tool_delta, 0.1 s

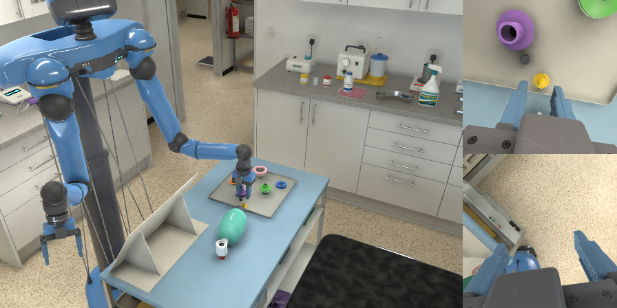R -580 1007 1002, 5 94 -34, -89 -12 -45, 94. L 33 1154 1520, 0 100 0, 89 0 -47, 35. Base. Camera 1222, -1 52 85, 100 2 0

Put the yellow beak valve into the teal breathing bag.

R500501501500500500500 L500500502500500500500 B500500500
